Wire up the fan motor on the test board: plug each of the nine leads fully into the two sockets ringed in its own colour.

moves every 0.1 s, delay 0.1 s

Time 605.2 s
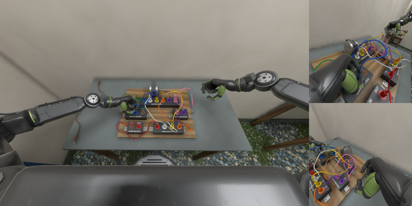C556 R561607335446581475458500591011t517528606i517566608m506544574r490541566l479539560e628551258 L470628324565567464450502413000t519461605i519449607m507456566r490458559l478459553e375572272 E500556

Lt498510501i498486500m500500504r500501504l501502505
Lt498512502i498485501r500500502l501501504
Lt498510502m500500502r500500502l500501503
Lt500503501i500497501m500500504r500500502
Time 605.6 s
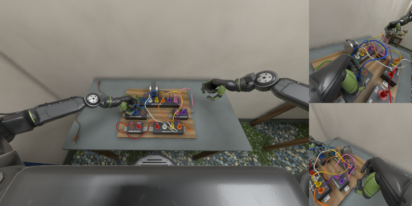C556 R561607335446581475458500591011t517528606i517566608m506544574r490541566l479539560e628551258 L470628324565567464450502413011t518471606i518435607m507456570r490459563l479461558e375572272 E500556

hold
Li500501500r500501501
Lr500501501
L499499499
L499499500r500500501
L498496501
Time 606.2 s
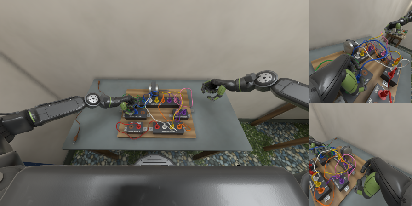C556 R561607335446581475458500591011t517528606i517566608m506544574r490541566l479539560e628551258 L470628324565567464450502414013t518473607i517434608m507456574r490460566l478461560e375572272 E500556

L495488502
L491479503500499500500
L488471506501497502500
L486464510502493505500
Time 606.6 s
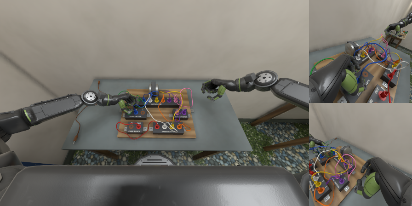C556 R561607335446581475458500591011t517528606i517566608m506544574r490541566l479539560e628551258 L468623325565567464450502413012t518472607i517434608m507456574r490460566l479461560e373570271 E500556

L486459515503489508500
L485457522503485510500
L485458529503482513500
L482461534503480514500
